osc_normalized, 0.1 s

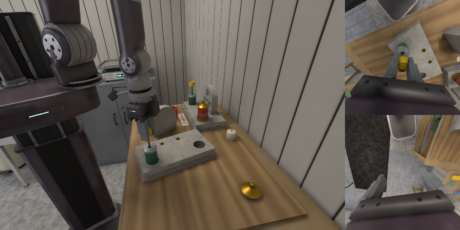R 344 -56 348, 0 0 -100, 0 100 0, 94. L 221 327 165, 0 0 -100, -61 79 0, 26. Base. Camera 635 205 460, -78 41 -48, 50 87 -7

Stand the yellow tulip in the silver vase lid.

[0.000, 0.000, 0.000, 0.000, 0.000, 0.000, -1.00, 0.000, -0.001, 0.003, 0.001, 0.005, 0.000, -0.01, 0.000, 0.000, 0.000]
